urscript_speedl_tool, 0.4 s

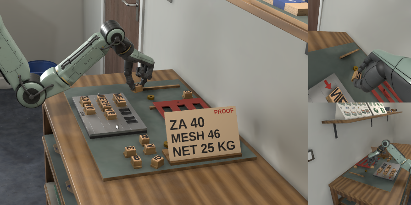R -25 728 1783, 3 100 3, 78 -4 62, 12, tips 20 34 148, 21 77 149, 8 54 76, -14 51 68. Base. Camera 819, 2 41 91, 100 -5 0

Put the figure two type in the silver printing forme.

speedl(in_tool([-0.114, -0.192, -0.010, 0.00, -0.01, 0.75]), a=5)
rq_move(255)
set_thumb([-0.002, -0.006, 0.002])
set_index([-0.002, 0.005, 0.001])
set_middle([0.000, 0.000, 0.000])
set_ring([0.000, 0.000, 0.000])
set_base([0.000, 0.000, 0.000])
